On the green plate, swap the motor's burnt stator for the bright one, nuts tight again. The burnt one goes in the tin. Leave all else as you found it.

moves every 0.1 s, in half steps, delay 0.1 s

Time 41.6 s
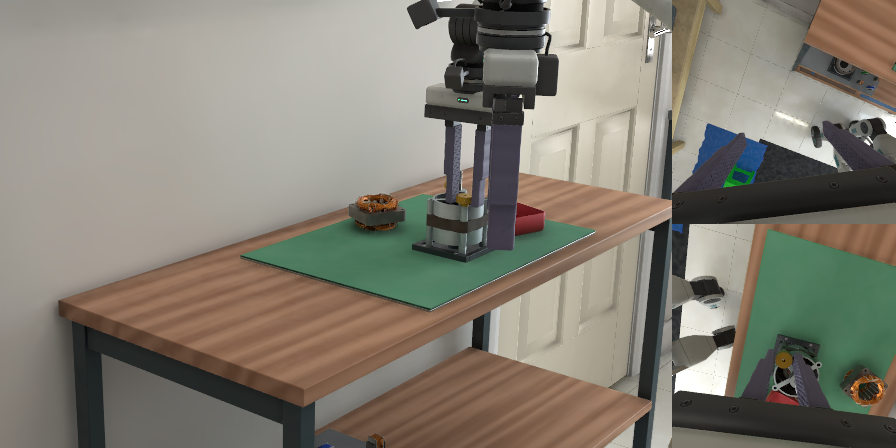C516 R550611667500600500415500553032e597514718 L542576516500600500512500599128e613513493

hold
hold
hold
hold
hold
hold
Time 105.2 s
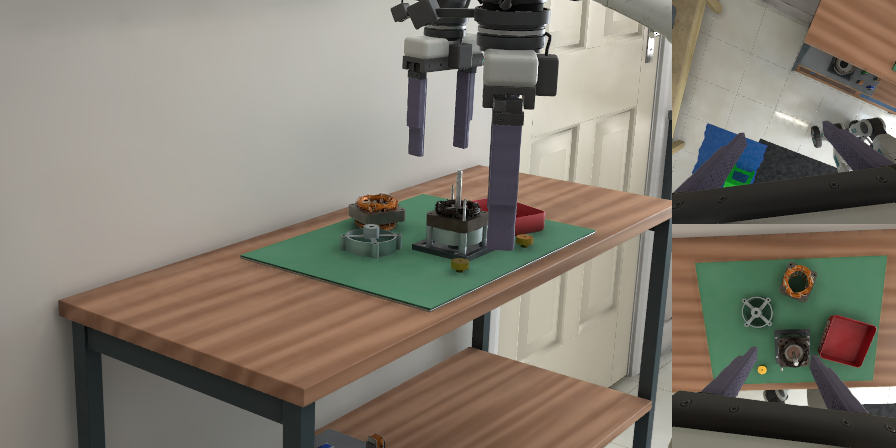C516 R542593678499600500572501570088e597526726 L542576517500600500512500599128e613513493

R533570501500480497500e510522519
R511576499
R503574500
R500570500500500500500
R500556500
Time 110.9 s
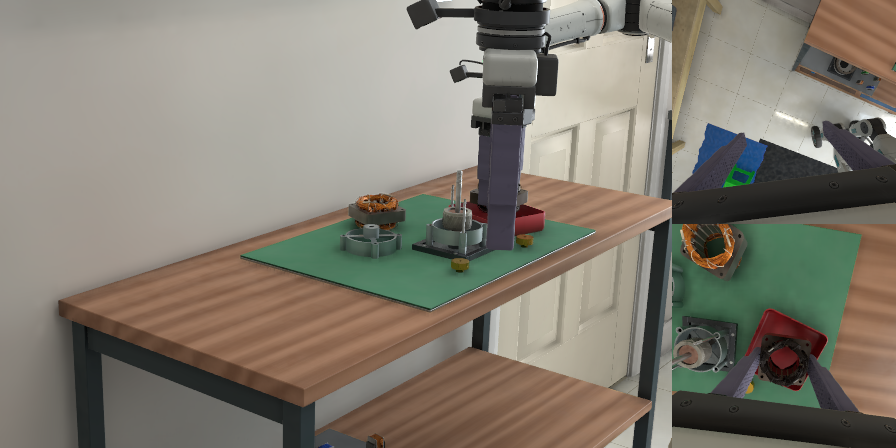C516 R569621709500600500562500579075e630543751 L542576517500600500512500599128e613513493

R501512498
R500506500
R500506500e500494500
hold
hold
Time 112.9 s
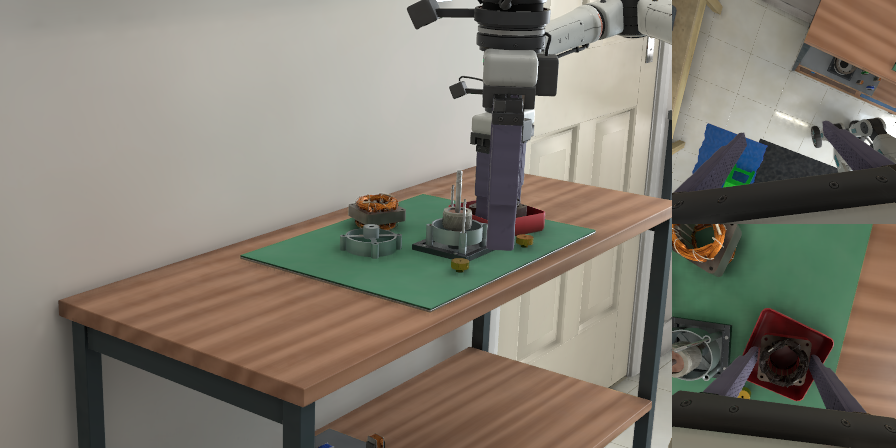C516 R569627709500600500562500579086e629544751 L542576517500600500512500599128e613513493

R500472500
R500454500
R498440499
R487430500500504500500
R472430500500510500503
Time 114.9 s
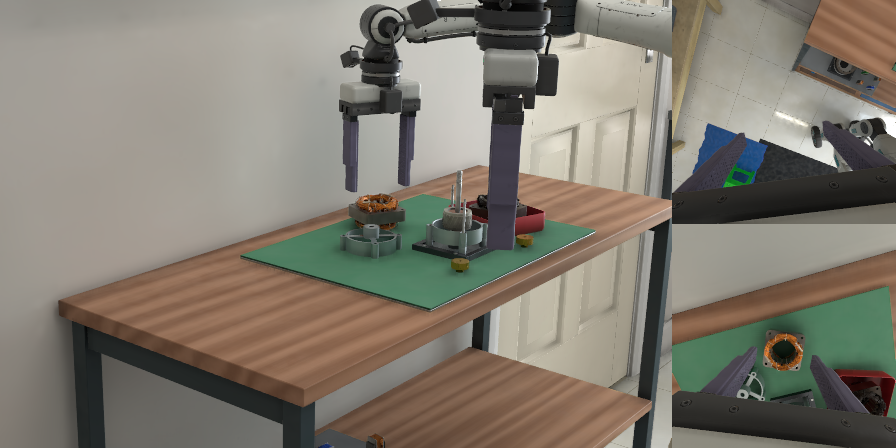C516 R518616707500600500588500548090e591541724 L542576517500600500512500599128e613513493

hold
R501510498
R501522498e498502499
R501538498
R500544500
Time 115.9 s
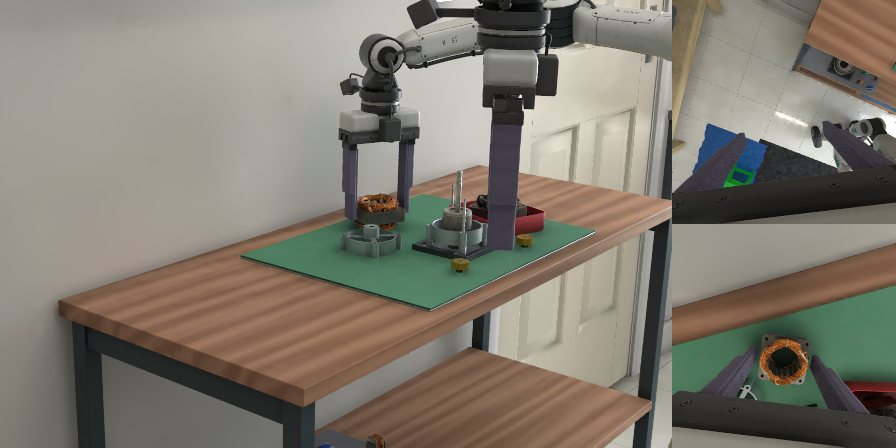C516 R518627707500600500588500548090e590546723 L542576517500600500512500599128e613513493

hold
R500500500500500500460
R500500500500500500460
R500500500500500500460
hold
R500500500500500500460
R500500500500500500490
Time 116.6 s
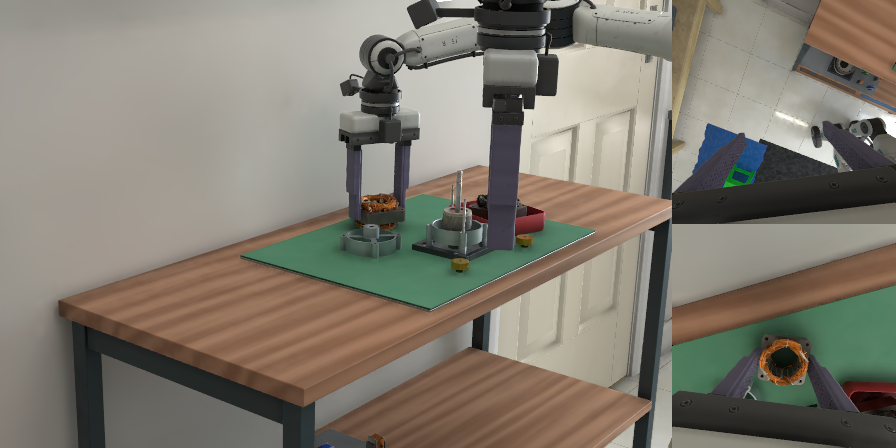C516 R518628707500600500588500548075e590546723 L542576517500600500512500599128e613513493

R500500500500500500490
R500500500500500500490
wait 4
R500486500
R500468500501502498500
R503438497500514500500
R509410489502528501500
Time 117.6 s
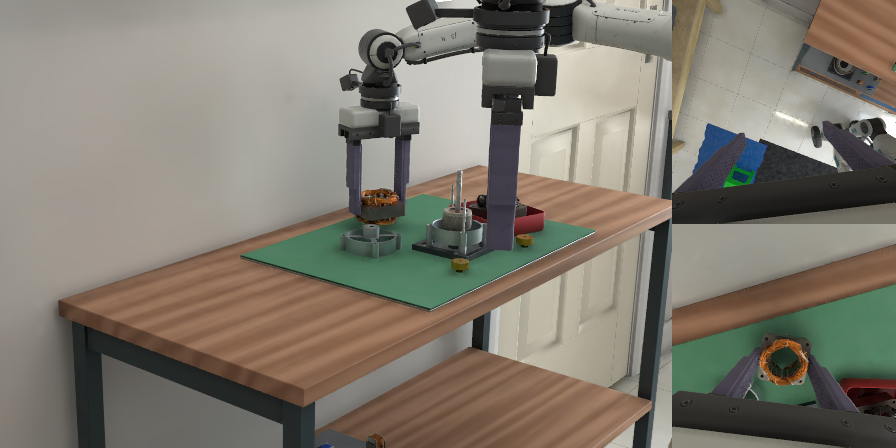C516 R518624707501600500589499546075e590545723 L541576517500600500512500599128e613513493

R521400478502540501500
R534402466500546500500
R547412456498552499500
R555422447497558500500e530450514
R563436440500562500500e531452513
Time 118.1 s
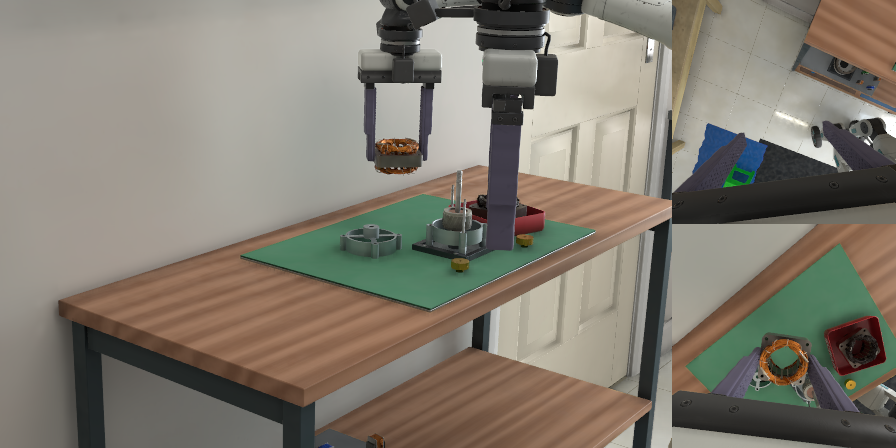C516 R526600699500600500600500506075e595533727 L542576517500600500512500599128e613513493

R570448436500564500500e528460510
R572462433498564499500e525466508
R571478434498564499500
R556502445498552499500
R541522461498538499500
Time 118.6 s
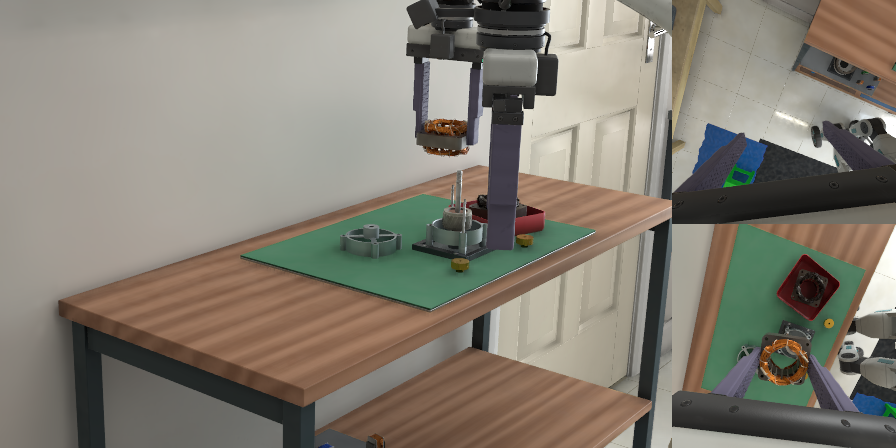C516 R545590682500600501586501450075e602522729 L542576517500600500512500599128e613513493

R521536481498522499500
R505542494
R498546499
R500544500
R501532498
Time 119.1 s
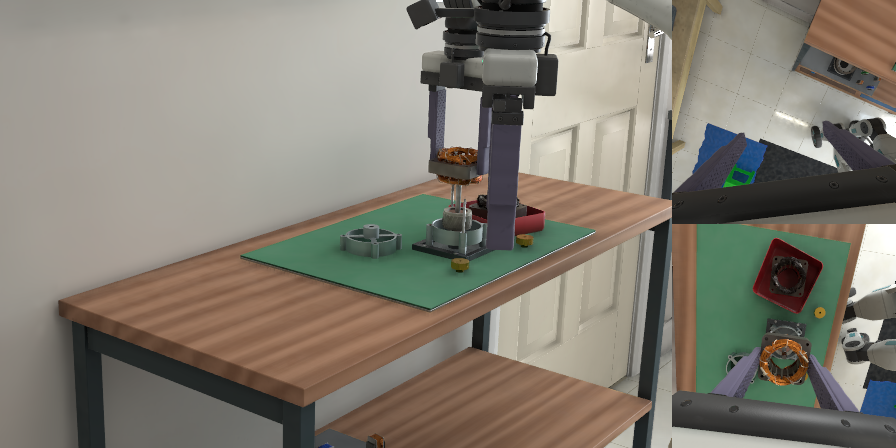C516 R548601678500600500579500438075e602525730 L542576517500600500512500599128e613513493

R501520498
R500508500
hold
hold
hold
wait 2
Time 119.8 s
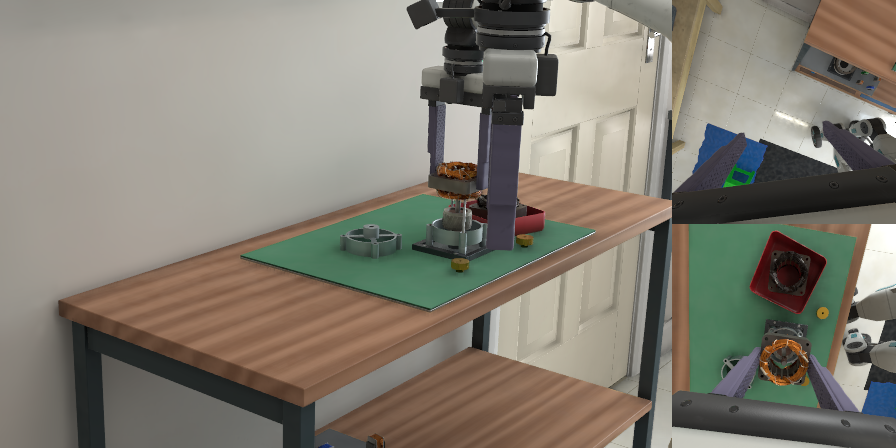C516 R548606678500600500579500439075e601527731 L542576517500600500512500599128e613513493

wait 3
R500500497
R500504497
R500506500
R500506500
R500506500e500494497
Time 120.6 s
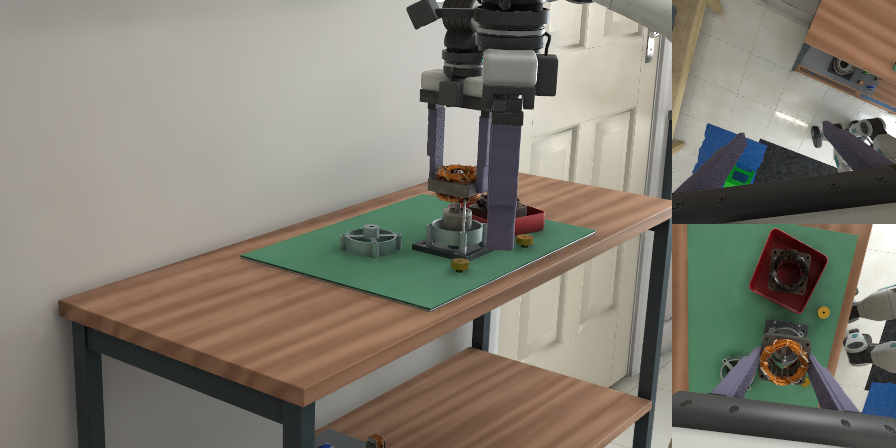C516 R548607678500600500579500439075e601528730 L542576517500600500512500599128e613513493

R501508498e498496496
R503506500
R502506501
R500506500
R500508500
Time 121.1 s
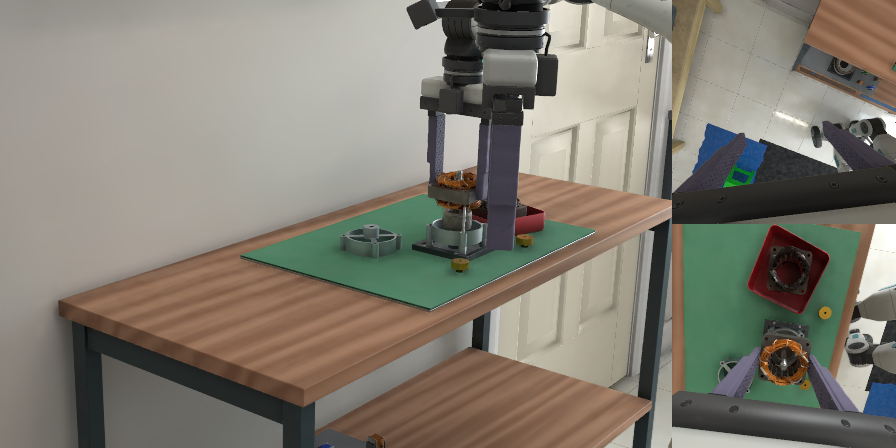C516 R548610678500600500579500439075e600528730 L542576517500600500512500599128e613513493

R500508500
R500508500
R500506500
R500506500
R501506498
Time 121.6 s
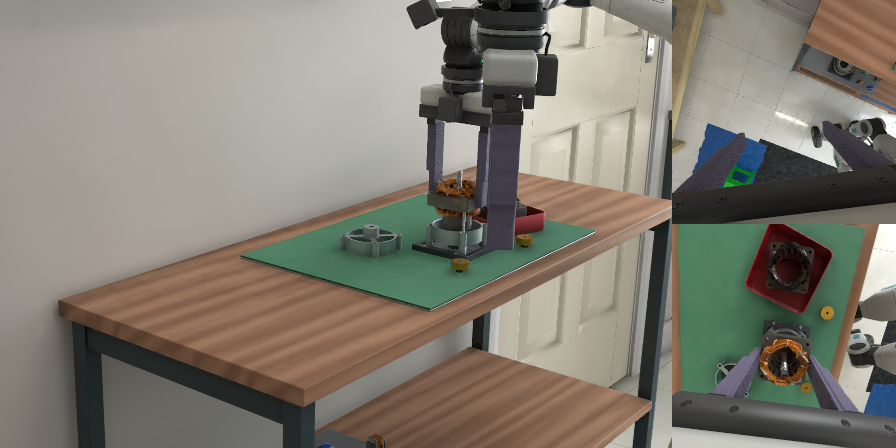C516 R548613678500600500579500439075e600529730 L542576517500600500512500599128e613513493

R501508498
R500506500
R500506500
R500506500
R500508500
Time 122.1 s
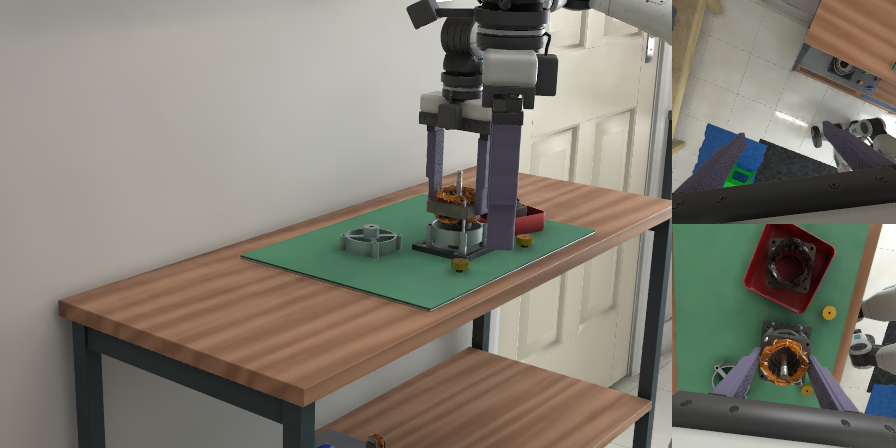C516 R548616678500600500579500439075e599530730 L542576517500600500512500599128e613513493

R500506500
R500506500
R501506498
R501508498
R500508500
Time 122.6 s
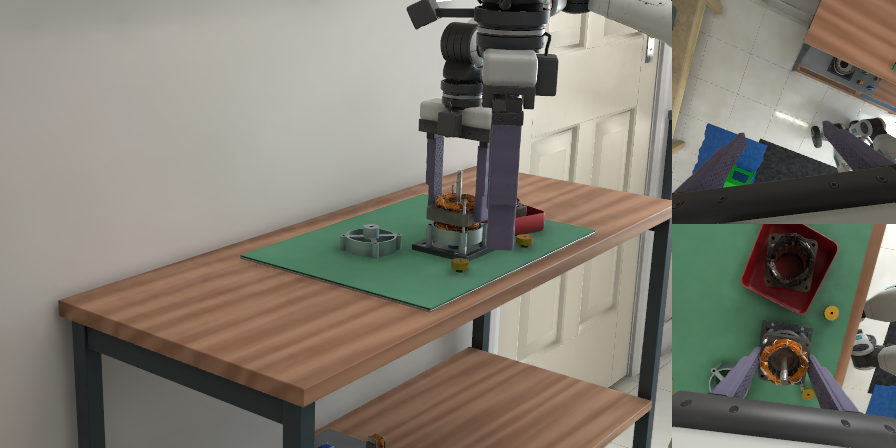C516 R548619678500600500579500439075e599532730 L542576517500600500512500599128e613513493

R500506500
R500506500
R500506500
R502506501
R502510501
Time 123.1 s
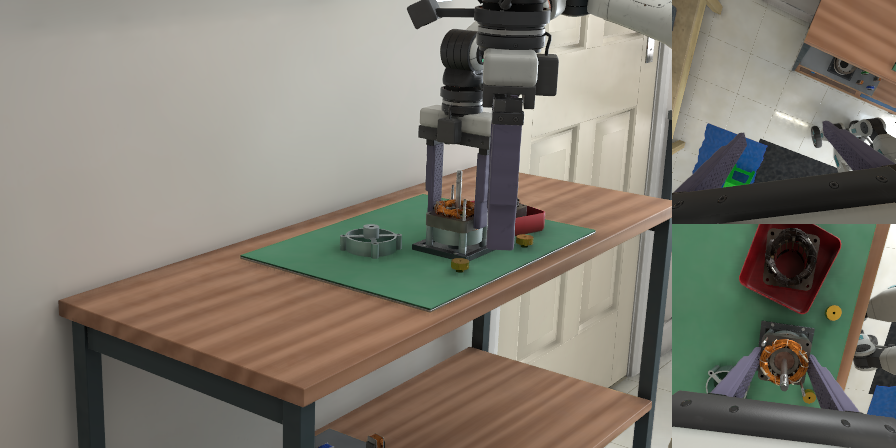C516 R548621678500600500579500438075e598533730 L542576517500600500512500599128e613513493

R502514501
R500498500
hold
hold
hold
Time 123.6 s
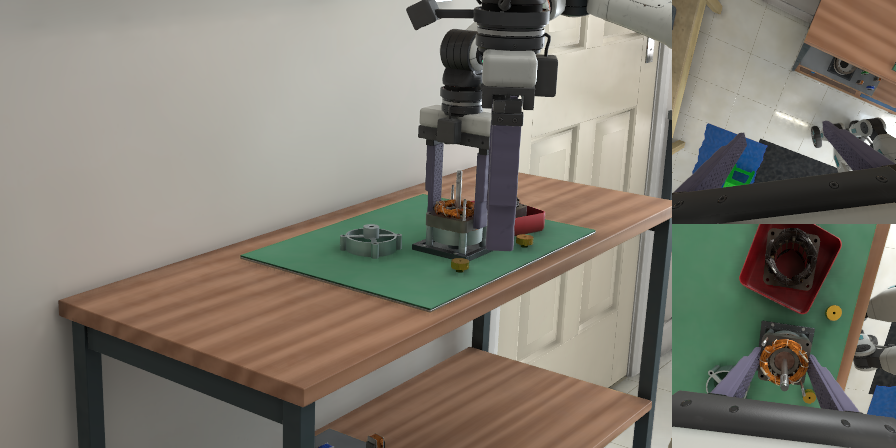C516 R548621678500600500579500439075e598533730 L542576517500600500512500599128e613514493

hold
hold
R503500500500500500513
hold
hold
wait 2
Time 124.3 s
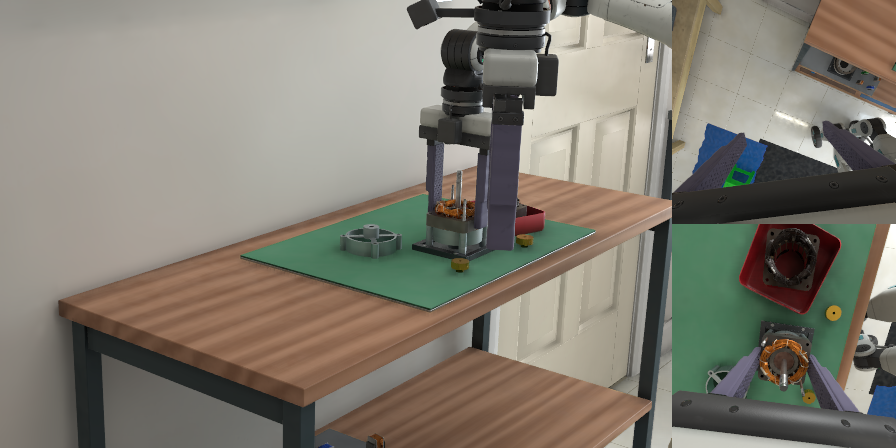C516 R548621678500600500579500439083e598533730 L542576517500600500512500599128e613513493

hold
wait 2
R500486500
R500468500
R500444500
R500424500
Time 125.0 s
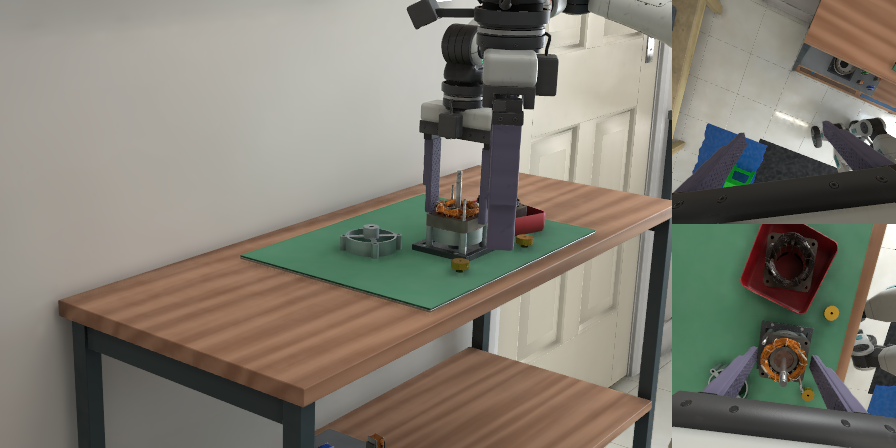C516 R548618678500600500579500439088e599532730 L542576517500600500512500599128e613513493

R500414500
R496418499501498498490
R480432499501488498500e496472483
R461450496500476500476e485478474
R433470496500462500500
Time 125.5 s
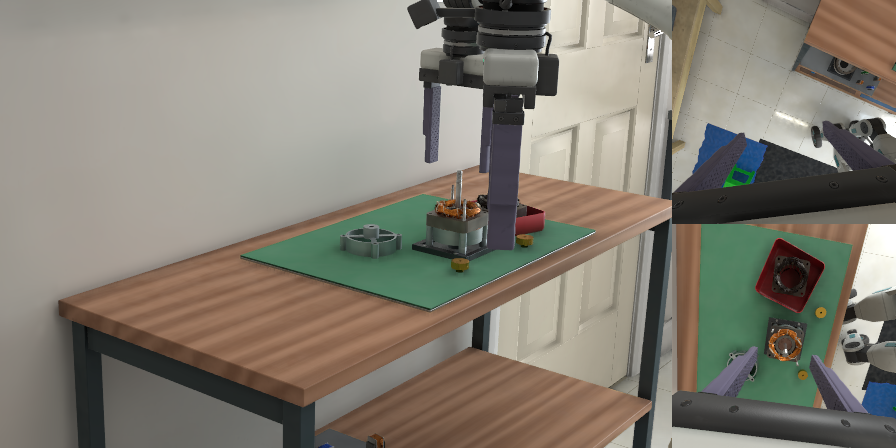C516 R547597678500600500581500442088e601524729 L542576517500600500512500599128e613513493

R410492495500452500461
R404518493500448500500
R409540494500448500460
R422562497502452501471
R437578497500458503500
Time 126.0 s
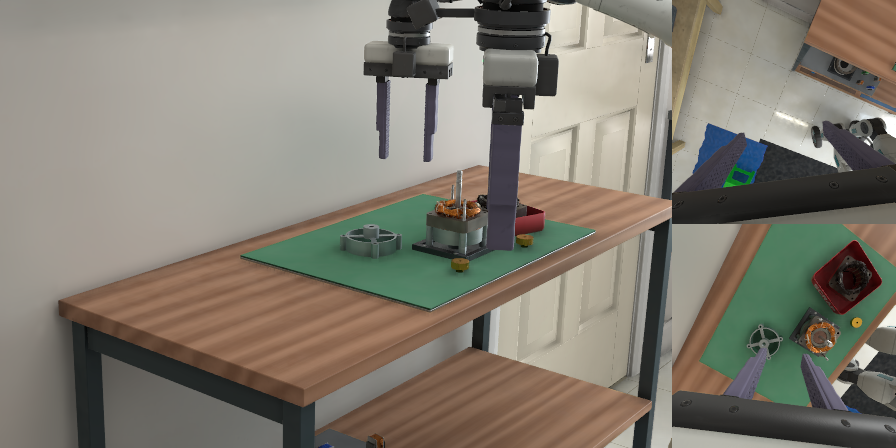C516 R525597676501600500598499481048e588528715 L542576516500600500512500599128e613513493

R457584498500466503500
R474580499500472503500
R489560501500482503500
R496538502502490501500
R499516502
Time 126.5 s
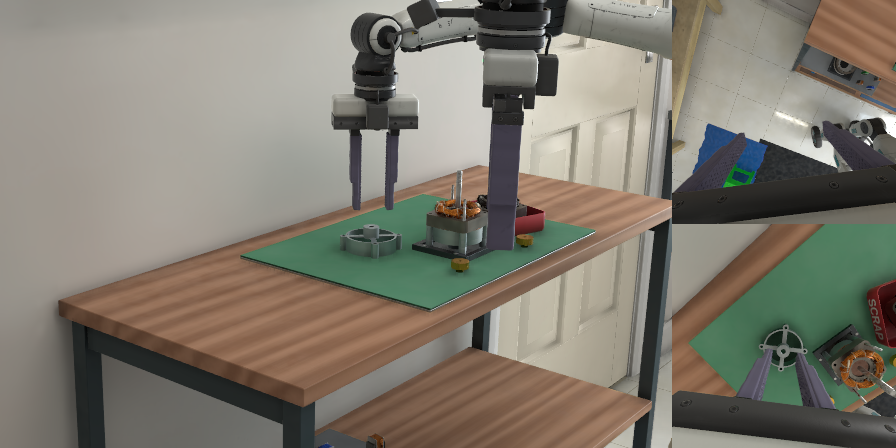C516 R515617675500600500599500510040e581540708 L542576517500600500512500599128e613513493

R500506500
hold
R500500500
R500502500500500500497
R500510500
R501520498
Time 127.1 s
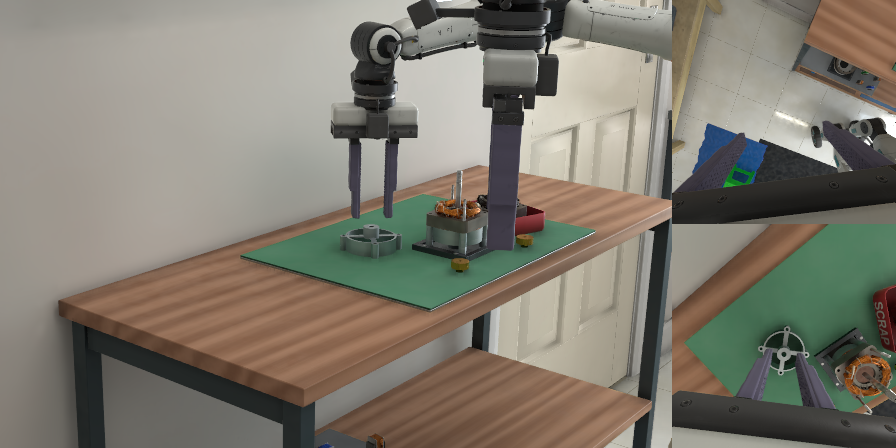C516 R515619676500600501599500512040e581541708 L542576517500600500512500599128e613513493

R500528497
R500530500
R499522502
R500510500499498502500
hold
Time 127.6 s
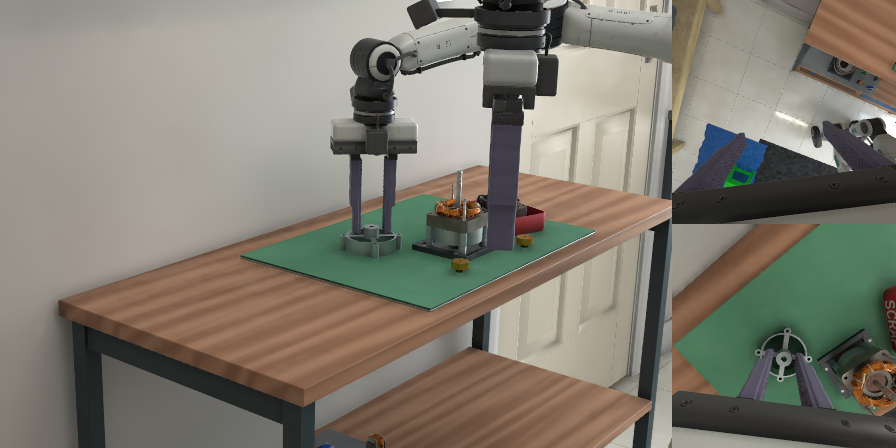C516 R514625675500600501599500512037e581545708 L542576517500600500512500599128e613513493

R500502500500500500500
hold
R500500500500500500463
hold
hold
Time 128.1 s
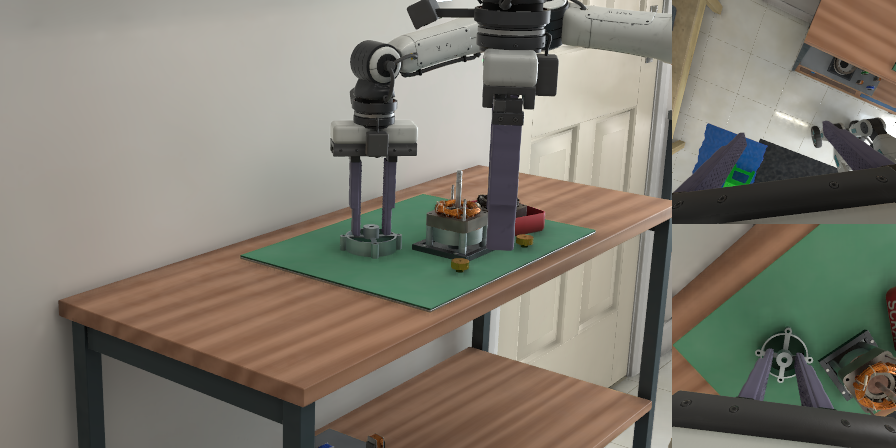C516 R514626675500600500599500513037e581545708 L542576516500600500512500599128e613513493

hold
hold
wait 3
R500488500
R500472500
R502446501e504466501
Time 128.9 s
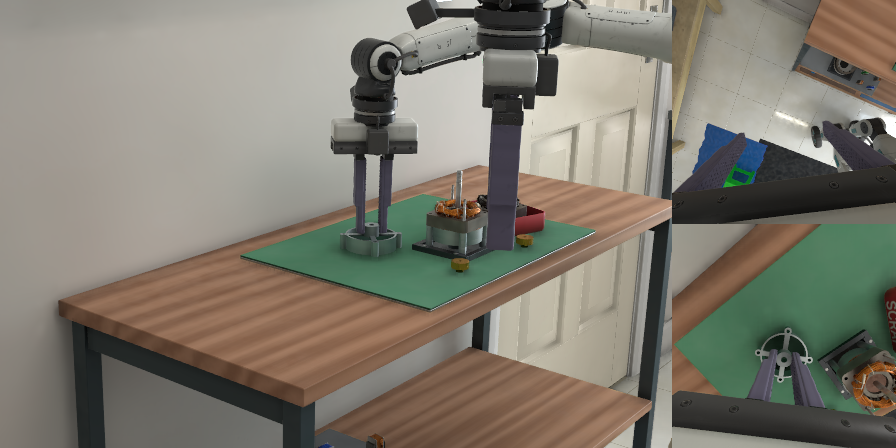C516 R514624675500600500599500513024e581544708 L542576517500600500512500599128e613513493

R504424501
R513408500
R521402500
R534404503
R549410504
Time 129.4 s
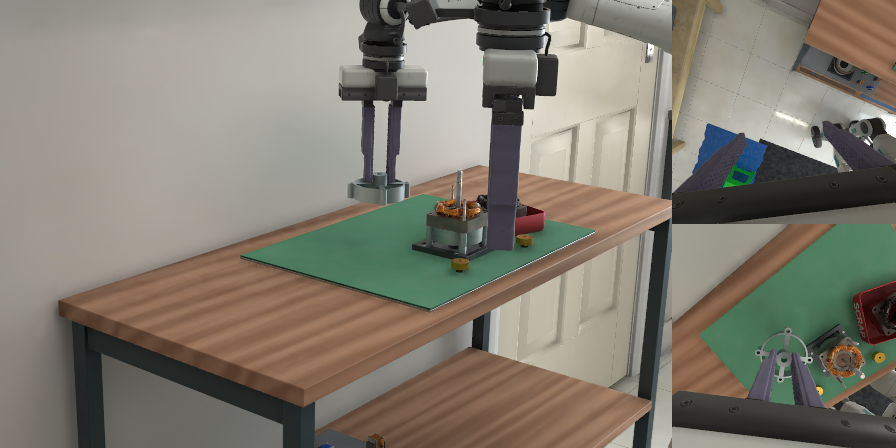C516 R518602676499600500599501513024e584533711 L542576517500600500512500599128e613513493

R564422504
R580440504
R591466506
R596494507e553486555
R579522506
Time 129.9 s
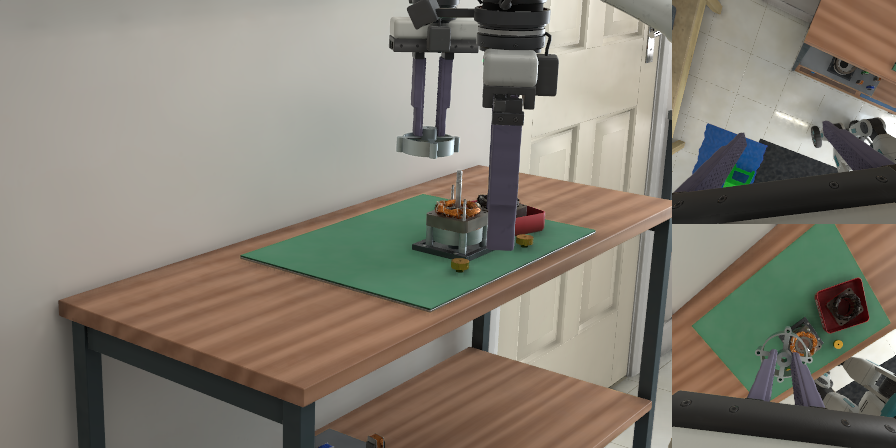C516 R538586677499600500599501513024e596524723 L542576516500600500512500599128e613513493

R557542503
R528550500
R508544499
R500526500
hold
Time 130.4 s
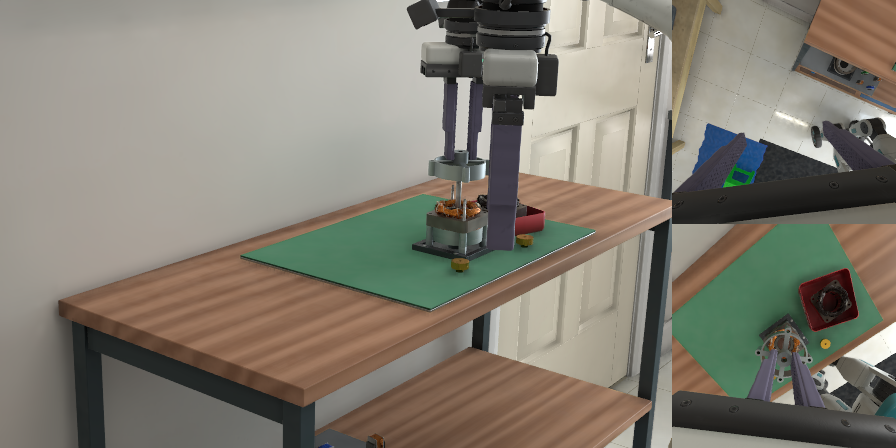C516 R548596678500600500599500513024e602526731 L542576517500600500512500599128e613513493

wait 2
R500500500
R500504500500502500500
R500508500
R501510498
R500510500
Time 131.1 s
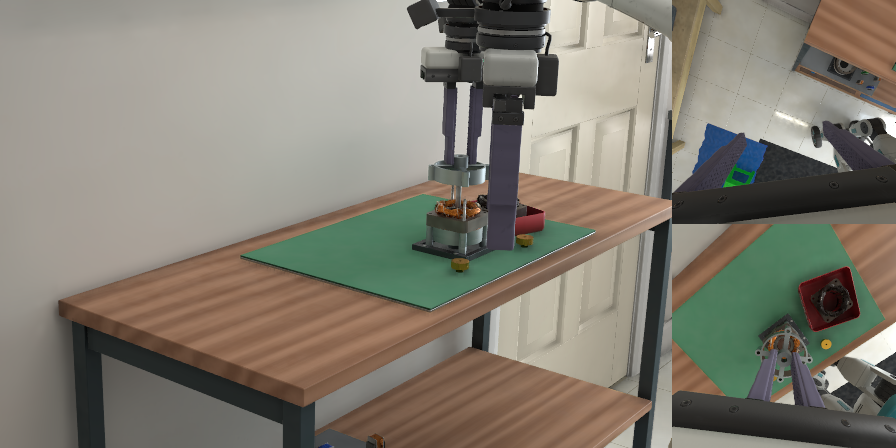C516 R548598678500600500599500512024e602527731 L542576517500600500512500599128e613513493

R500510500
R500512500
R500512500
R500510500
R500510500
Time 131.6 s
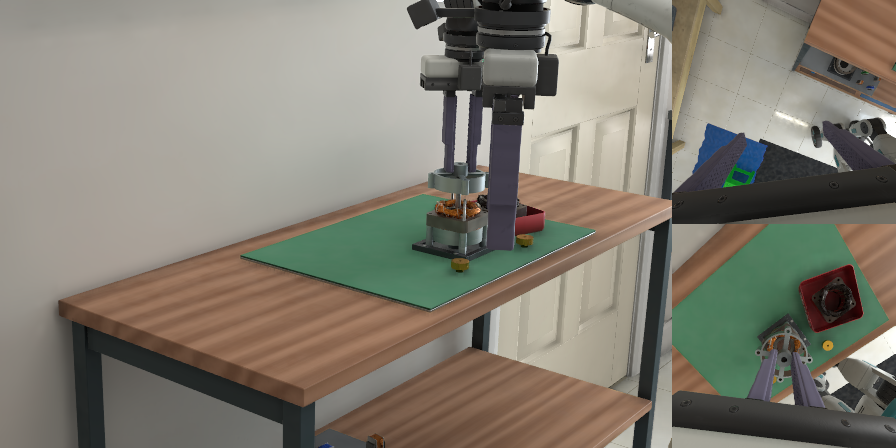C516 R548601678500600500599500512024e601528731 L542576517500600500512500599128e613513493

R500510500
R500510500
R500510500
R500512500
R500512500
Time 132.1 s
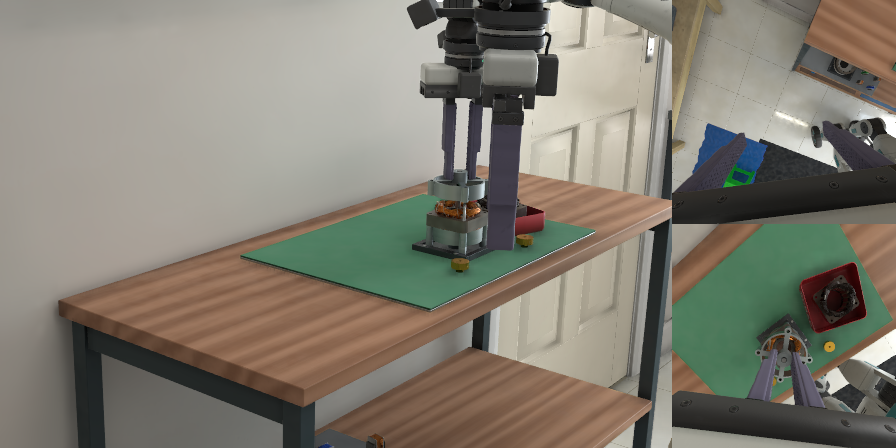C516 R548604678500600500599500512024e601530731 L542576517500600500512500599128e613513493

R500510500
R500510500
R500510500
R500512500
R500512500
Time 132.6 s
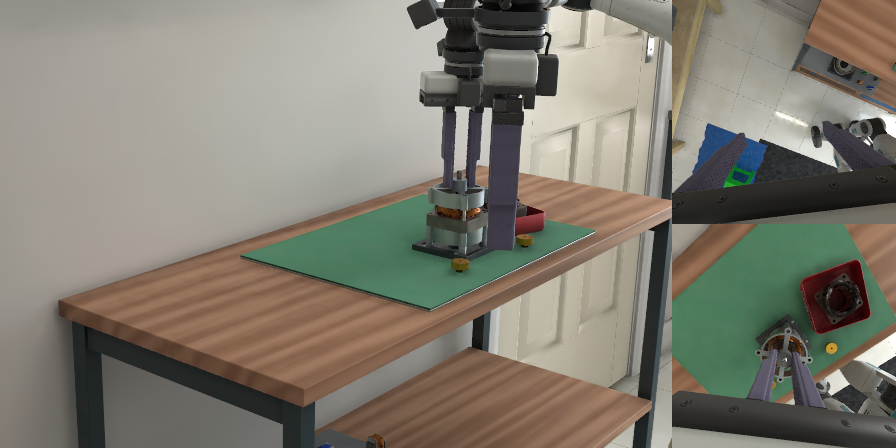C516 R548607678500600500599500512024e600531732 L542576517500600500512500599128e613513493

R500510500
R500510500
R500512500
R500512500e500500500
R500510500e500494497
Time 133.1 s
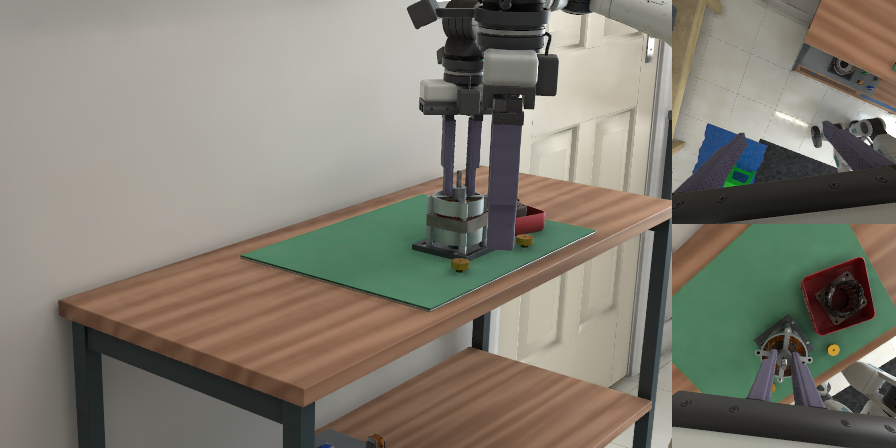C516 R548610678500600500599500512024e600533732 L542576516500600500512500599128e613513493

R500508500e498500499
R500514500e499506502
R500518500
R500500500
hold
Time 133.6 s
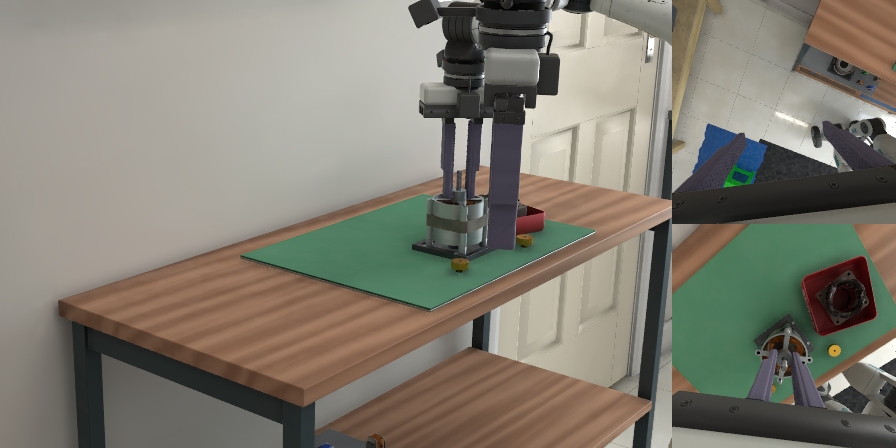C516 R548611678500600500599500512024e600532731 L542576516500600500512500599128e613513493

hold
hold
L500498500
hold
R500500500500500500512
hold
